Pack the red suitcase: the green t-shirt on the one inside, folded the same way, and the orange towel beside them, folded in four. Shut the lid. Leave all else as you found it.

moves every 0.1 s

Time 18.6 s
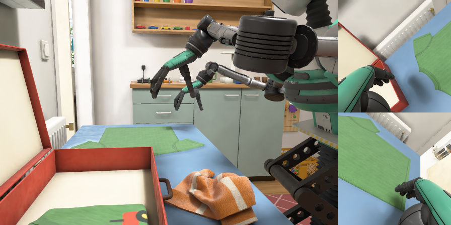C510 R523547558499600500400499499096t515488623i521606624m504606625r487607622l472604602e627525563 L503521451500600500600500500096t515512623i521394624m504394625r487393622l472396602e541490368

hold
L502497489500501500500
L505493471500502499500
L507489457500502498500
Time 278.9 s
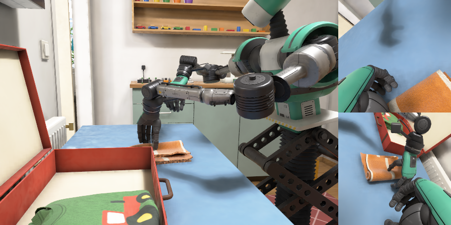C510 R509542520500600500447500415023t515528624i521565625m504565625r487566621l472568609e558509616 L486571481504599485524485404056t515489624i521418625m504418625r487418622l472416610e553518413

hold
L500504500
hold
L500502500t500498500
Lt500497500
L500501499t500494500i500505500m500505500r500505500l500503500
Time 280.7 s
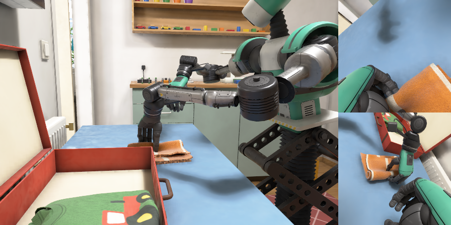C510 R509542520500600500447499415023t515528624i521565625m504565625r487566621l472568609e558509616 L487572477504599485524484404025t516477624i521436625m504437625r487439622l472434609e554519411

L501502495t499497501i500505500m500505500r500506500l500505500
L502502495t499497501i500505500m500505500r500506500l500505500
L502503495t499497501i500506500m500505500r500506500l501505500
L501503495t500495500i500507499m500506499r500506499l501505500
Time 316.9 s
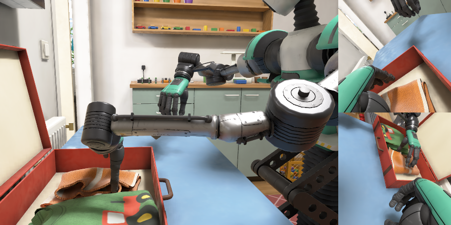C510 R506542465500600500447500415023t515528624i521565625m504565625r487566621l472568609e554509561 L468562400495594534513534407096t515512623i521398625m504394625r488393622l473399604e552520356

L511500501
L510499501
L509500501
L508500501
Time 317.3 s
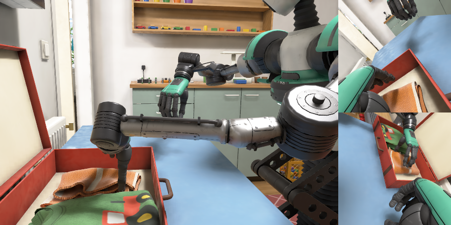C510 R506542465500600500447500415023t515528624i521565625m504565625r487566621l472568609e554509561 L472562400495594534513534407096t515512623i521398625m504394625r488393622l473399604e555522352

L507500500
L506500500
L504499500
hold
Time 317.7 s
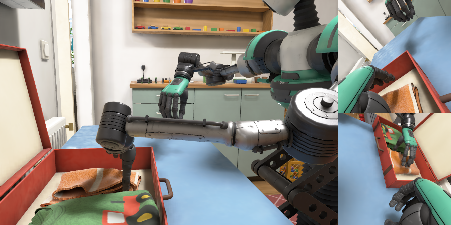C510 R506542465500600500447500415023t515528624i521565625m504565625r487566621l472568609e554509561 L474562400495594534513534407096t515512623i521398625m504394625r488393622l473399604e558523350

hold
hold
L500500500
hold
Lt501501500
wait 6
Lt500500499
hold
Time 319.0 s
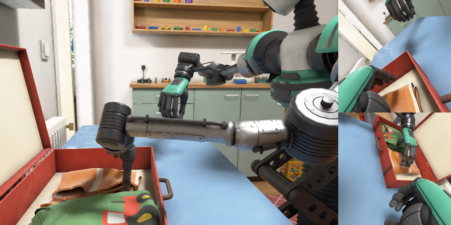C510 R506542465500600500447500415023t515528624i521565625m504565625r487566621l472568609e554509561 L474562400495594534513534407096t515512623i521398625m504394625r488393622l473399604e558523350

hold
Lt500500501
Lt500501501
hold
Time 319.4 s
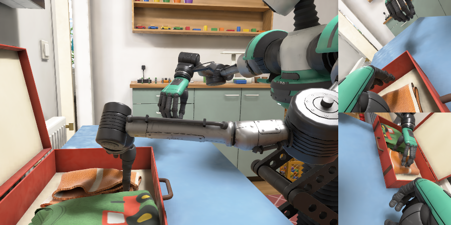C510 R506542465500600500447500415023t515528624i521565625m504565625r487566621l472568609e554509561 L474562400495594534513534407096t515512623i521398625m504394625r488393622l473399604e558523350

hold
hold
L504500500
L508499501
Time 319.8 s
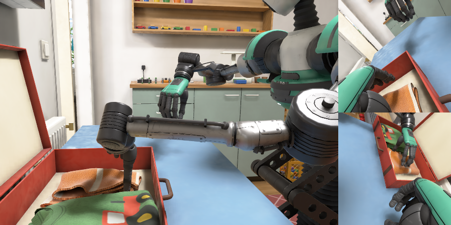C510 R506542465500600500447500415023t515528624i521565625m504565625r487566621l472568609e554509561 L475562400495594534513534407096t515512623i521398625m504394625r488393622l473399604e558523350

L511499501
L512498500
L511499500
L510498500
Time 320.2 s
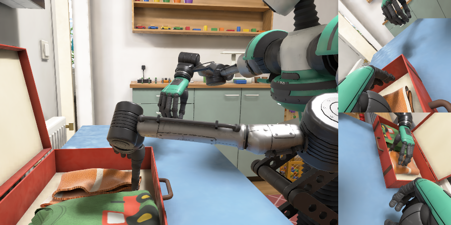C510 R506542465500600500447500415023t515528624i521565625m504565625r487566621l472568609e554509561 L479562400495594534513534407096t515512623i521398625m504394625r488393622l473399604e562525347

L508496499
L508493498
L506488496
L504484496499500500500
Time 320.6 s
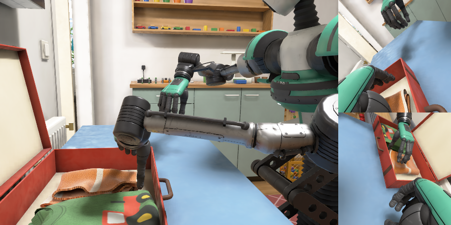C510 R506542465500600500447500415023t515528624i521565625m504565625r487566621l472568609e554509561 L482559399495594534513534407096t515512623i521398625m504394625r488393622l473399604e565525344

L500483497497500500500
L498483498496500499500
L495483499495500499500
L494483500495500499500
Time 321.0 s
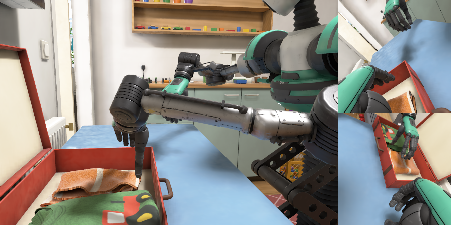C510 R506542465500600500447500415023t515528624i521565625m504565625r487566621l472568609e554509561 L481552398496596528513529405096t515512623i521398625m504394625r488393622l473399604e563521343

L493483500494500499500
L492484499494500499500
L491483499495500500500
L492485499495500500500e490486503
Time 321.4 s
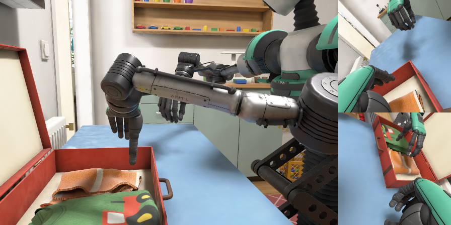C510 R506542465500600500447500415023t515528624i521565625m504565625r487566621l472568609e554509561 L477546398497598521513522403096t515512623i521398625m504394625r488393622l473399604e559517345

L492485499494500500500
L492486498494500500500
L492488498494500500500
L492489498495500501500
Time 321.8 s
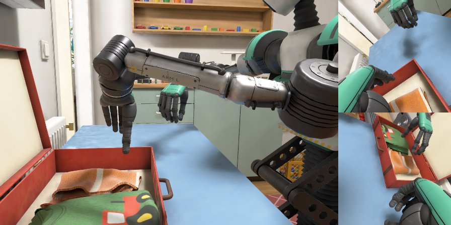C510 R506542465500600500447500415023t515528624i521565625m504565625r487566621l472568609e554508561 L474541397497599513514513402096t515512623i521398625m504394625r488393622l473399604e555512347

L492489497495500501500
L492490497495500500500
L493491498495500500500
L493492498496500500500
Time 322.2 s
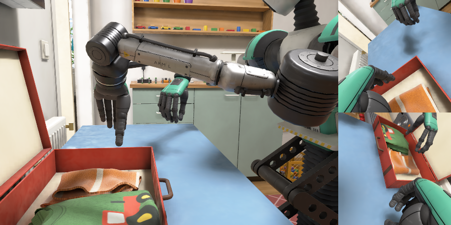C510 R506542465500600500447500415023t515528624i521565625m504565625r487566621l472568609e554508561 L471537395497600506513507401096t515512623i521398625m504394625r488393622l473399604e552508349

L494493498497500501500
L494494498497500501500
hold
hold
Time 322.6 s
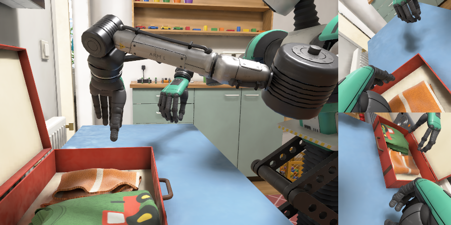C510 R506542465500600500447500415023t515528624i521565625m504565625r487566621l472568609e554508561 L469535395496600503513504401096t515512623i521398625m504394625r488393622l473399604e550505351

hold
hold
L500496498500497500500t500496501i500501500m500503500r500503500l499504502
L500493496500493499500t500490502i500506500m500508500r500509500l499505503
L500490495501491499500t500486502i500508500m500512500r500512500l500505503
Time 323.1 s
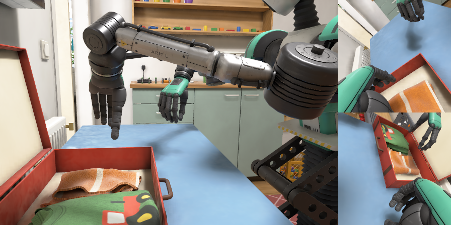C510 R506542465500600500447500415023t515528624i521565625m504565625r487566621l472568609e554508561 L469534394496600503519504402090t515506624i521404627m504399625r488399622l472404607e550505350

L501489494501490500500t500488501i500507499m500512500r500511500l500505502
L500489493501489500500i500501499m500505500r500504500
L500488492501488500500i500502499m500505500r500504500
L500487492501487500500t500505499i501500500m500501500r500504500
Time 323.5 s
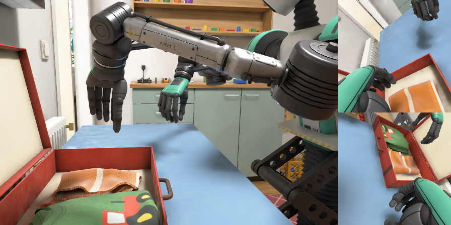C510 R506542465500600500447500415023t515528624i521565625m504565625r487566621l472568609e554508561 L469529391496600504534505406073t515496625i521409625m504409625r488408622l473410609e553505346

L501486492501486500500t500496500i500508500m500506499
L500486491502485499500t500501499i500502500m500502500r500501500
L500486491502484499500
L500486490502484500500t500502499i500498500e511493487
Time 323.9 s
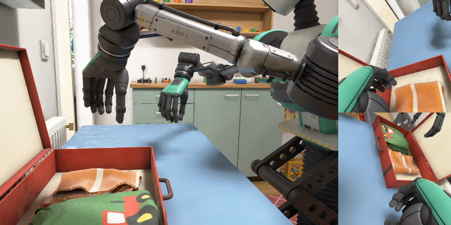C510 R506542465500600500447500415023t515528624i521565625m504565625r487566621l472568609e554508561 L469524388496600505553507416071t515498624i521411625m504411625r488410622l473410609e556504342

L500486491501484501500t500499500
L500486490502484502500
L499487490502483503500
L498488490503483503500
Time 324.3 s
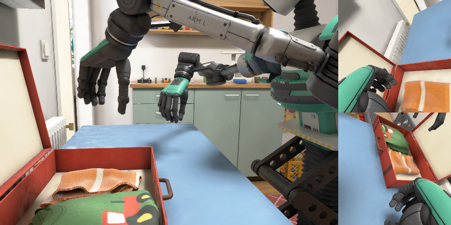C510 R506542465500600500447500415023t515528624i521565625m504565625r487566621l472568609e554508561 L468519384492599506571510430070t515496625i521411625m504411625r488410622l473410609e561502337

L497488490503484503500
L496489490502485504500
L495489491502485504500
L495490492502485504500
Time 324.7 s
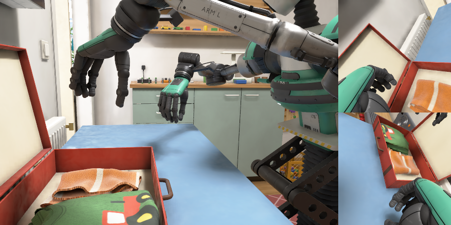C510 R506542465500600500447500415023t515528624i521565625m504565625r487566621l472568609e554508561 L466514380486599508583516447070t515496625i521411625m504411625r488410622l473410609e565501334

L495490492502485503500
L494491492502486503500
L494492493502488503500
L494493494501489503500
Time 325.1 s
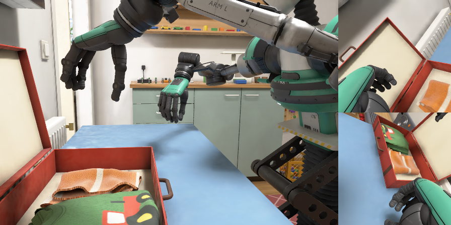C510 R506542465500600500447500415023t515528624i521565625m504565625r487566621l472568609e554508561 L464511377480598507591521464070t515496625i521411625m504411625r488410622l473410609e567500332

L495494494501490502500
L496495495501491502500
L496496496501492502500
L498497497
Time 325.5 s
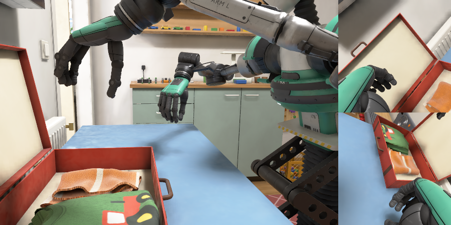C510 R506542465500600500447500415023t515528624i521565625m504565625r487566621l472568609e554508561 L462509375477597506594524475070t515496625i521411625m504411625r488410622l473410609e567500332

hold
L500499500500500500500
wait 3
L497492501500497502500
L493484501501495505500
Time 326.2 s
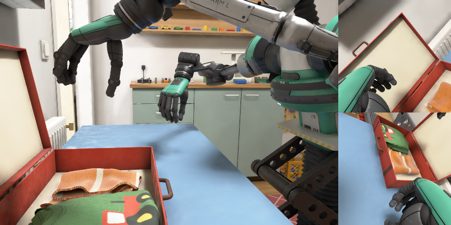C510 R506542465500600500447500415023t515528624i521565625m504565625r487566621l472568609e554508561 L461508375476597506594525477070t515496625i521411625m504411625r488410622l473410609e566500333

L490476502501492507500e494492503
L487474503501491508500e491491505
L483471504501490509500
L480471503501489510500
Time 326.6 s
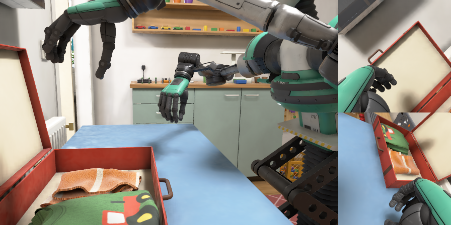C510 R506542465500600500447500415023t515528624i521565625m504565625r487566621l472568609e554509561 L456498376465594504593535489070t515496625i521411625m504411625r488410622l473410609e563497334

L477471503501488511500
L475472502501488511500
L472474503500491510500
L470476502499493510500
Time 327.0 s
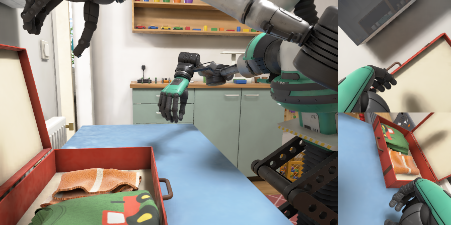C510 R506541465500600500447500415023t515528624i521565625m504565625r487566621l472568609e554509561 L445487376452588499588548503070t515496625i521411625m504411625r488410622l473410609e556494340

L469479502499495510500
L468482501499495509500
L469485501499496509500
L470487501499496508500e486491520
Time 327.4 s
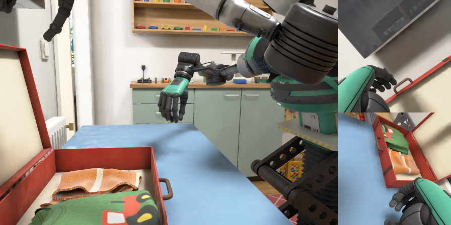C510 R506542465500600500447500415023t515528624i521565625m504565625r487566621l472568609e554509560 L432479377442582494581558508070t515496625i521411625m504411625r488410622l473410609e549492349

L474490501499497507500
L478492500499497506500
L487496500
hold
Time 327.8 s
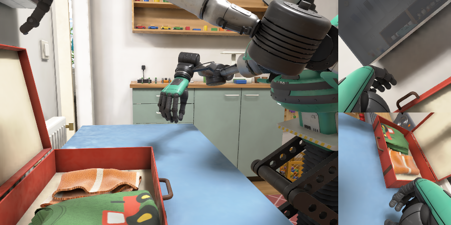C510 R506542465500600500447500415023t515528624i521565625m504565625r487566621l472568609e554509561 L423476377437577491576564511070t515496625i521411625m504411625r488410622l473410609e545489355

hold
hold
hold
L496501499
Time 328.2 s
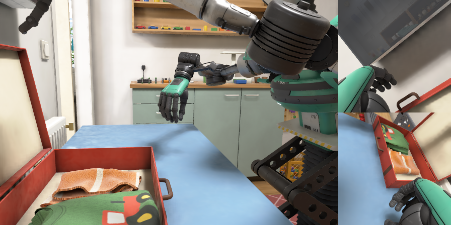C510 R506542465500600500447500415023t515528624i521565625m504565625r487566621l472568609e554509561 L423476377436577491576564511070t515496625i521411625m504411625r488410622l473410609e545489355

L492503499
L488504499
L487506498
L486507498
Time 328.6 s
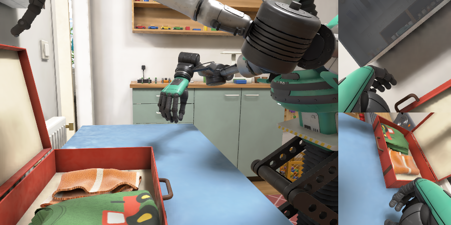C510 R506542465500600500447500415023t515528624i521565625m504565625r487566621l472568609e554509561 L418477376437577491576564510070t515496625i521411625m504411625r488410622l473410609e543488359

L486509497
L487510498
L488511498
L490512498
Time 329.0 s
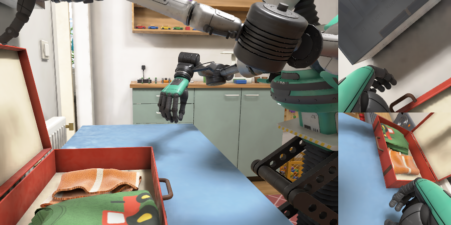C510 R506542465500600500447500415023t515528624i521565625m504565625r487566621l472568609e554509561 L413481375436577491576564511070t515496625i521411625m504411625r488410622l473410609e541488364

L491513499
L493513499500500500500
L495513500
L497512499500500499500
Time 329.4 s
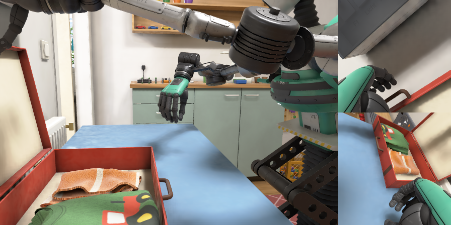C510 R506542465500600500447500415023t515528624i521565625m504565625r487566621l472568609e554509561 L410487375437577491576564510070t515496625i521411625m504411625r488410622l473410609e539489367

L498512499
L499511500
L499511500500500499500
hold
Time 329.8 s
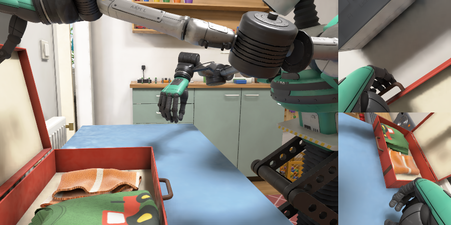C510 R506542465500600500447500415023t515528624i521565625m504565625r487566621l472568609e554509561 L409491375437577491577563510070t515496625i521411625m504411625r488410622l473410609e539491367

L500501500
hold
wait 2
Lt500495500i500506500m500506500r500505500l500505500
Lt500489500i500511500m500511500r500511500l500510500
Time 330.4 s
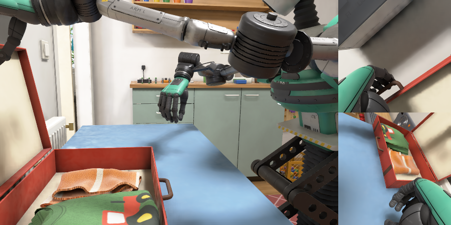C510 R506542465500600500447500415023t515528624i521565625m504565625r487566621l472568609e554509561 L409492375438578491577563510068t515495625i521412625m504412625r488411622l473412609e539491368

Lt500489500i500511500m500511500r500511500l500509500
Lt500491500i500505500m500505500r500505500
Lt499497500i500503500m500503500r500504500
Lt499502500i500501500m500501500
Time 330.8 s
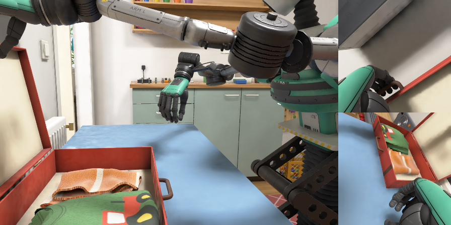C510 R506542465500600500447500415023t515528624i521565625m504565625r487566621l472568609e554509561 L409492375438578491577563510046t515484625i521423625m504423625r488422622l473421609e539491368

Lt500496499i500504499m500503499
Lt500498500i500501500m500501500
Lt500495500i500502500m500502500
Lt500501500i500499500m500499500
Lt500501500i500499500
Lm500499500
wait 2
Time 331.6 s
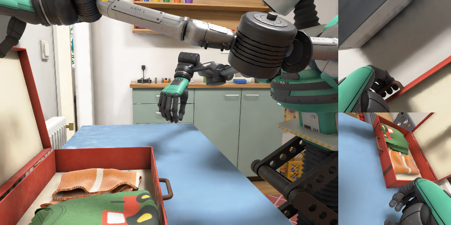C510 R506542465500600500447500415023t515528624i521565625m504565625r487566621l472568609e554509561 L409492375438578491577563510044t515482624i521424625m504424625r488423622l473421609e539491368

L503499500501500499500
L506497501501500498500
L508496501501500497500
L509495501500500496500
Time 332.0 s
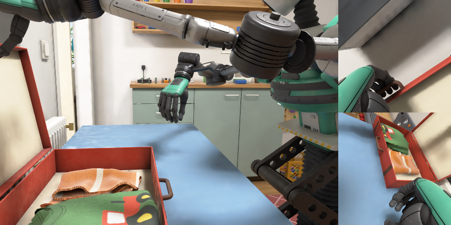C510 R506542465500600500447500415023t515528624i521565625m504565625r487566621l472568609e554509561 L411491375440580492579560511044t515482624i521423625m504424625r488423622l473421609e540491366

L510495501500500495500
L510495501501500495500
L511495502501500494500
L511495501501500493500i500501500
